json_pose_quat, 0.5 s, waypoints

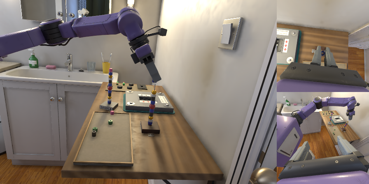R 366 -84 1278, -6 86 -50, 95 21 25, 94. L 690 461 1077, 50 17 -85, 32 -95 0, 16. Camera 820 -151 1216, -29 91 -31, 94 33 9
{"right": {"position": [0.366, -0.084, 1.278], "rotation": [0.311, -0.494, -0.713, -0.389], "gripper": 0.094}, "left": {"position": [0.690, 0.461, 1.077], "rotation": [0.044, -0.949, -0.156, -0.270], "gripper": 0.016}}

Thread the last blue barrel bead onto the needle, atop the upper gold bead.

{"right": {"position": [0.366, -0.085, 1.277]}, "left": {"position": [0.692, 0.467, 1.074], "rotation": [0.046, -0.948, -0.157, -0.272], "gripper": 0.010}}
